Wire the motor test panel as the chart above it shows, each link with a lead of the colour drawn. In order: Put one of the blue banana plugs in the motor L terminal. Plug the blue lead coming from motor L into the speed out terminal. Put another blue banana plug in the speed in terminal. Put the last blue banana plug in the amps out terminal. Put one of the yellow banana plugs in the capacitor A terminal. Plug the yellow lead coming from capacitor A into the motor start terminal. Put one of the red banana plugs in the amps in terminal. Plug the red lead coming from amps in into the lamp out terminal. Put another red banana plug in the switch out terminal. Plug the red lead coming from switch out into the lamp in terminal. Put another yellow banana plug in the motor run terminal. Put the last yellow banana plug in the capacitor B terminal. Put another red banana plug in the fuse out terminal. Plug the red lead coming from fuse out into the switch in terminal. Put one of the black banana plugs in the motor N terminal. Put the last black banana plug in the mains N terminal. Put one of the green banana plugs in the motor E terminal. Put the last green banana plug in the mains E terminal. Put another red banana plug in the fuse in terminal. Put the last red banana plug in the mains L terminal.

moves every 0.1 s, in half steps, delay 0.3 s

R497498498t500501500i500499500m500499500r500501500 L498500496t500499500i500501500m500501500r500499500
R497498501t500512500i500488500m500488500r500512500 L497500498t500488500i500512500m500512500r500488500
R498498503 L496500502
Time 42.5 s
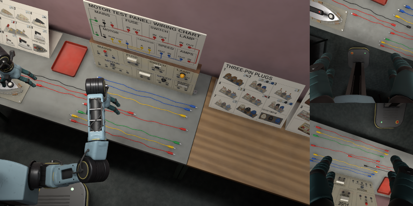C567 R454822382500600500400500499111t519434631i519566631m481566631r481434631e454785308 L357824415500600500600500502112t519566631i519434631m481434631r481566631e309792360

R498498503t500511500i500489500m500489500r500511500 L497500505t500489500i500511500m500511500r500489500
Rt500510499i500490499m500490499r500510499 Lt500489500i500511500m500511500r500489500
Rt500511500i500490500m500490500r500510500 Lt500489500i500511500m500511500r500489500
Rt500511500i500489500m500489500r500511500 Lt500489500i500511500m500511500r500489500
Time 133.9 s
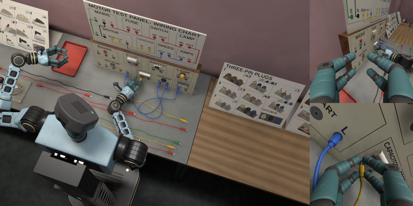C567 R487905459553516583551415484002t518491631i519509631m481511632r481489632e489900344 L396852466592529527529500404022t519519631i519481631m481480631r481519631e322869386

hold
Rm500477488
R502498504
R502498508r500525487
R502498511m500476488
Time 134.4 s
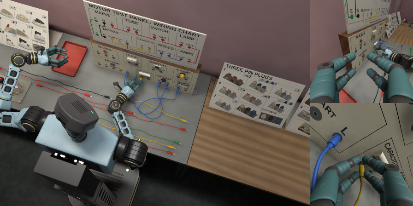C567 R487905460553516583551416484002t518491631i519509631m481511632r481489632e489900344 L396852467592529527529500404022t519519631i519481631m481480631r481519631e322869386

R505500511
R508500513
R509500515500498500500m500476487
R510500518m500475487r500526486
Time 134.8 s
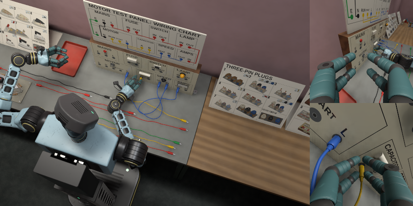C567 R487905461553516583551415484002t518491631i519509631m481511632r481489632e489900345 L396852466592529527529500404022t519519631i519481631m481480631r481519631e322869386

R510500521
hold
R508502513r500526486
Rm500474487
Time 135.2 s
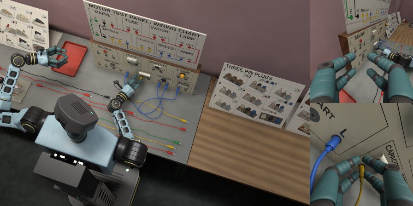C567 R488905462553516583551415484002t518491631i519509631m481511631r481489631e489900346 L396852466592529528529500404022t519519631i519481631m481480631r481519631e322869386

Rr500527486
hold
R508502510m500473486
R504500505
R501500498502500501500t500493500i500507500m500479488r500521487
R501500498t500483500i500517500m500490491r500510491
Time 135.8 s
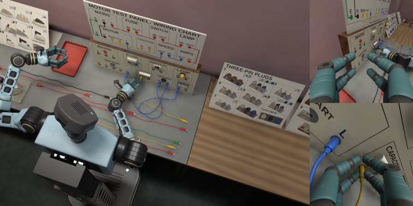C567 R488905462553517583551415484002t518491631i519509631m481511631r481489631e489900347 L396852466592529528529500404022t519519631i519481631m481480631r481519631e322869386

Ri500516500m500493491r500507491
Rm500495493r500505493
Rt500496500m500497495r500502495
R499498494500500500500m500499497r500500497
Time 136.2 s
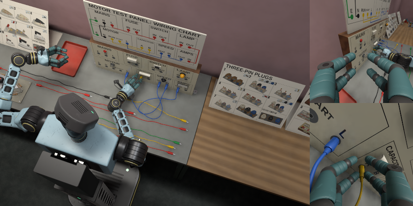C567 R488905463553517583551416484021t518481631i519518631m481512630r481489630e488900346 L396852467592529527529500404022t519519631i519481631m481480631r481519631e322869386

Rm500501499r500498499
R498498492m500503500r500495501
R497498491m500505502r500493503
R490494479m500508503r500490504
